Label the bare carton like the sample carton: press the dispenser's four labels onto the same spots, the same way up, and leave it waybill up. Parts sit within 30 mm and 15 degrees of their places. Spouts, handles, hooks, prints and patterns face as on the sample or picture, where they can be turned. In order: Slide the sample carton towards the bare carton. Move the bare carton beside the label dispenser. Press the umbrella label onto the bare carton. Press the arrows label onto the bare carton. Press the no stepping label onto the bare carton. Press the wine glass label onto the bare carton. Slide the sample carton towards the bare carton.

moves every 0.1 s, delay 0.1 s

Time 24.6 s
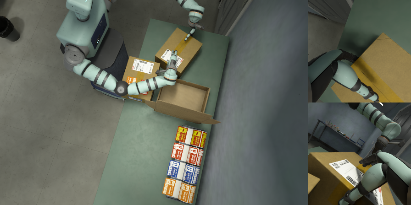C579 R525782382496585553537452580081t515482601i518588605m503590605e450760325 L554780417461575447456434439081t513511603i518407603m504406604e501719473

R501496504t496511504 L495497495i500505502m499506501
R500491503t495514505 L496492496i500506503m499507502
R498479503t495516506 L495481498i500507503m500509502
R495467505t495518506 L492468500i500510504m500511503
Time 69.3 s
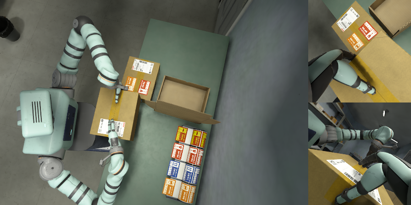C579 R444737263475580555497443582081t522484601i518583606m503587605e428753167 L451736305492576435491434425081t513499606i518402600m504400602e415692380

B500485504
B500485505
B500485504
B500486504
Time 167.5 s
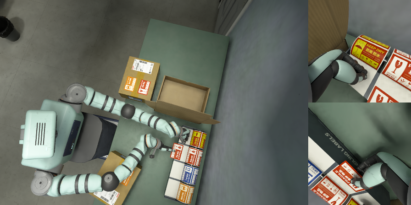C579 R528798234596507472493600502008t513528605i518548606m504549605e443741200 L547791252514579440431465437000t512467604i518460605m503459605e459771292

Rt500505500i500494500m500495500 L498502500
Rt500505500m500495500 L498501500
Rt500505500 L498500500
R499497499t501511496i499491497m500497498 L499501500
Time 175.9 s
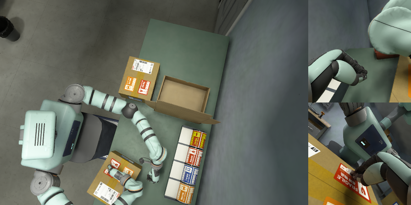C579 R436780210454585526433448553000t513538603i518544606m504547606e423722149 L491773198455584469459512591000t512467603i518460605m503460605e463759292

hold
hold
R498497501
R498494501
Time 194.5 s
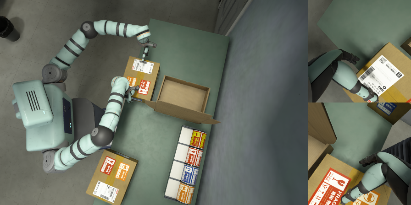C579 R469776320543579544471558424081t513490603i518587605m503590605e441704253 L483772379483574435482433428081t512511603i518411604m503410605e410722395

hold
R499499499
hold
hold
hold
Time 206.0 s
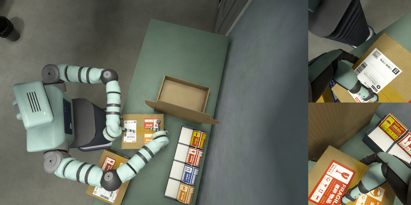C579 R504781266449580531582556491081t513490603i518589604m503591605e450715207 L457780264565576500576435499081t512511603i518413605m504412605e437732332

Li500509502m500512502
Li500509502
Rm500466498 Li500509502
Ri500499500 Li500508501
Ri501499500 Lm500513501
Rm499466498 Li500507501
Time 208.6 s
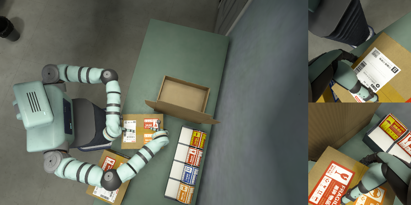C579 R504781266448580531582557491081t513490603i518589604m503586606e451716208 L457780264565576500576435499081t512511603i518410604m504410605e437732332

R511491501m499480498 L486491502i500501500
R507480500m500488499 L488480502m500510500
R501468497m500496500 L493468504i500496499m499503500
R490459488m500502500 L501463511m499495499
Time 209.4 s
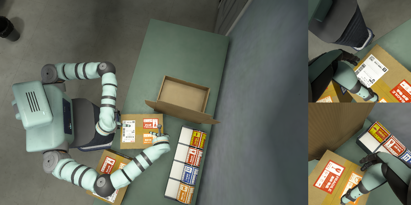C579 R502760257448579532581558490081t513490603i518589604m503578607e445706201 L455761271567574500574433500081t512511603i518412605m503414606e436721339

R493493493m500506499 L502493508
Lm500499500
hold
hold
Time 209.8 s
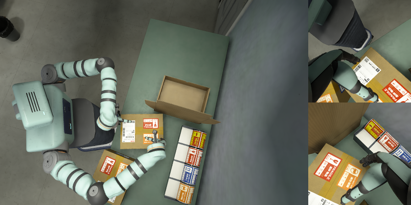C579 R498756252447579532581558490081t513490603i518589604m503589605e442702196 L457758275567574500574433500081t512511603i518415605m503410605e435719342

hold
hold
R498497500 L498498502
L498499503
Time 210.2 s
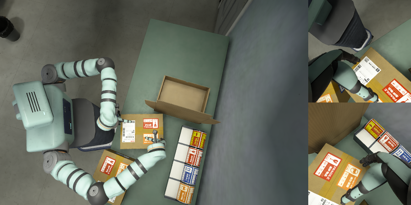C579 R498756252447579532581558490081t513490603i518589604m503590605e442702196 L457758275567574500574433500081t512511603i518415605m503410605e435719342

R498498501
hold
hold
hold
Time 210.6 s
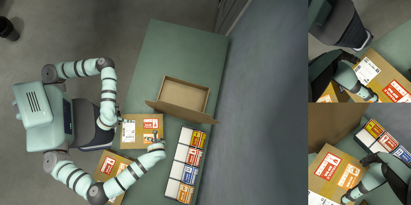C579 R498756252447579532581558490081t513490603i518589604m503590605e441702196 L456758275567574500574433500081t512511603i518415605m503410605e435719343

hold
hold
hold
hold
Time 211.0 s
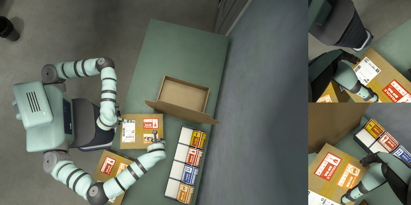C579 R498756251447579532581558490081t513490603i518589604m503590605e441702196 L456758275567574500574433500081t512511603i518414605m503410605e435719343

hold
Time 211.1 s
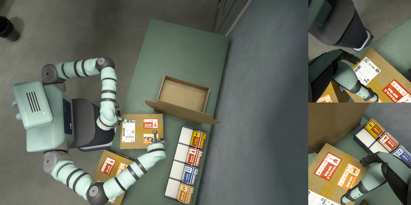C579 R498756252447579532581558490081t513490603i518589604m503590605e441702196 L456758275567574500574433500081t512511603i518414605m503410605e435719343

hold
hold
hold
hold
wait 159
done
